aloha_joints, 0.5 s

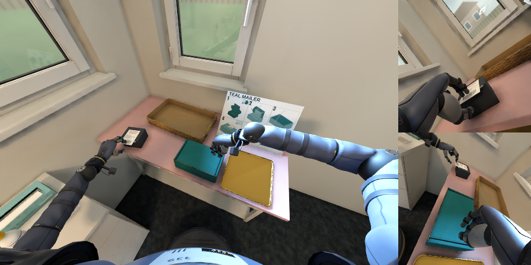R joints 68 46 -87 110 69 -48 14, 474 -78 923, -11 4 -99, 59 80 -3, 2, tips 16 42 124, 21 67 125, 4 50 125, -13 52 121, -28 53 109. L joints -5 41 1 79 137 -15 -98, 566 455 844, 66 -9 -74, -74 9 -67, 30, tips 15 -24 125, 23 -69 126, 6 -69 125, -10 -40 66, -22 -39 60. Torso joints 752. Base. Head 2 48. Camera 129 3 1462, 67 2 -74, 3 -100 0
[-0.090, 0.713, 0.016, 1.379, 2.393, -0.261, -1.710, 0.31, 0.015, -0.024, 0.125, 0.023, -0.069, 0.126, 0.006, -0.069, 0.125, -0.010, -0.040, 0.066, -0.022, -0.039, 0.060, 1.181, 0.800, -1.513, 1.918, 1.202, -0.837, 0.248, 0.02, 0.016, 0.042, 0.124, 0.021, 0.067, 0.125, 0.004, 0.050, 0.125, -0.013, 0.052, 0.121, -0.028, 0.053, 0.109, 0.752, 0.000, 0.000, 0.000, 0.034, 0.838]

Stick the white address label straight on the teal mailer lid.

[0.019, 0.695, -0.043, 1.294, 2.360, -0.268, -1.695, 0.31, 0.015, -0.024, 0.125, 0.023, -0.068, 0.125, 0.006, -0.069, 0.126, -0.010, -0.041, 0.067, -0.021, -0.039, 0.059, 1.181, 0.801, -1.513, 1.919, 1.201, -0.837, 0.249, 0.00, 0.015, 0.042, 0.124, 0.021, 0.058, 0.125, 0.004, 0.050, 0.125, -0.013, 0.052, 0.122, -0.028, 0.054, 0.109, 0.752, 0.000, 0.000, 0.000, 0.036, 0.837]
